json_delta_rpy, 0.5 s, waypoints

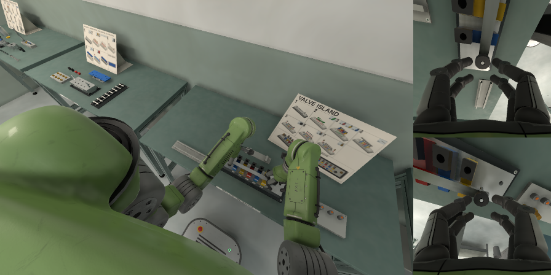R 438 -119 99, -10 -4 -99, 38 -92 0, 35, tips 18 -25 147, 18 25 146, -18 25 146, -18 -25 147. L 452 130 98, -1 10 -99, -99 -13 0, 34, tips 18 25 147, 18 -25 147, -18 -25 146, -18 24 147. Base. Camera 94 37 783, 49 30 -82, 52 -86 0

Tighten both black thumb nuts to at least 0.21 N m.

{"right": {"rotation": {"roll": -0.1, "pitch": 0.1, "yaw": 0.5}, "grip": 0.20, "thumb": {"thumb_x": 0.0, "thumb_y": 6.4, "thumb_z": -0.6}, "index": {"index_x": 0.0, "index_y": -4.1, "index_z": 0.0}, "middle": {"middle_x": 0.0, "middle_y": -4.0, "middle_z": 0.0}, "ring": {"ring_x": 0.0, "ring_y": 5.7, "ring_z": -0.6}}, "left": {"position": {"x": -0.5, "y": -0.1, "z": 0.1}, "rotation": {"roll": 0.0, "pitch": 0.0, "yaw": -0.3}, "grip": 0.19, "thumb": {"thumb_x": 0.0, "thumb_y": -5.3, "thumb_z": 0.0}, "index": {"index_x": 0.0, "index_y": 6.0, "index_z": 0.0}, "middle": {"middle_x": 0.0, "middle_y": 5.0, "middle_z": 0.0}, "ring": {"ring_x": 0.0, "ring_y": -5.2, "ring_z": 0.0}}, "base": {"forward": -0.3, "left": -0.1, "turn_left": 0.0}}
